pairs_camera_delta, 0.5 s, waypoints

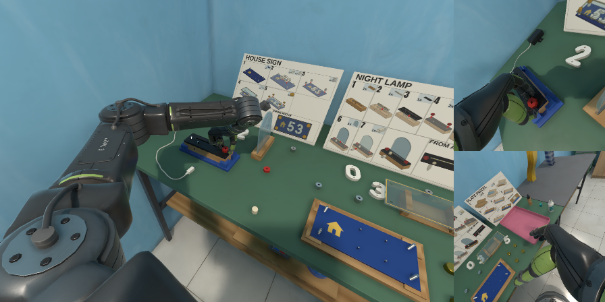R 473 200 74, -6 -1 100, 95 31 6, 96, tips 15 -12 123, 21 106 124, 4 106 125, -13 107 122, -28 104 102. L -6 -11 705, 0 75 66, 69 48 -55, 26, tips 15 -24 124, 24 -69 125, 6 -61 125, -10 -40 66, -22 -39 59. Base. Head 39 41. Camera 1306, 0 -75 -66

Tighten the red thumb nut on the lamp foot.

R: position x=+0 y=+0 z=+0 | L: position x=+0 y=-1 z=+0 rotation rx=+0.2 ry=+27.2 rz=+23.9 grip=-22 thumb thumb_x=+0 thumb_y=-8 thumb_z=+0 index index_x=-1 index_y=+7 index_z=-1 middle middle_x=+0 middle_y=+5 middle_z=-3 ring ring_x=+0 ring_y=+0 ring_z=-5 little little_x=+1 little_y=-1 little_z=-4 | base forward=+0 left=+0 turn_left=+0.0
